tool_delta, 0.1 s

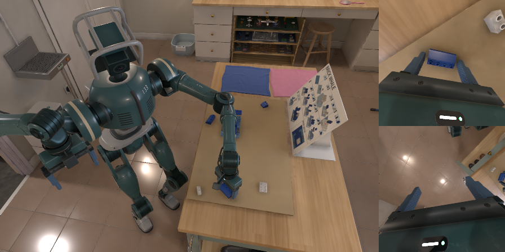R -370 630 439, 0 100 0, 74 0 68, 110. L 110 980 577, 0 100 1, -61 -1 80, 78. Base. Camera 1008, -4 71 70, 100 5 0

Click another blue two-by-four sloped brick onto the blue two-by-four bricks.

L500500500500500500460 B500500500
